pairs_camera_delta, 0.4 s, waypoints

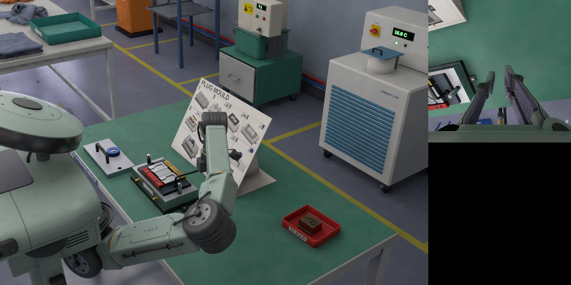R -5 159 1463, -3 86 51, 37 48 -79, 19. Base. Camera 984, 0 -86 -50

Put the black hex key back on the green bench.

position x=-57 y=+17 z=+22 rotation rx=+1.3 ry=+6.3 rz=+26.6 | base forward=+0 left=+0 turn_left=+0.0
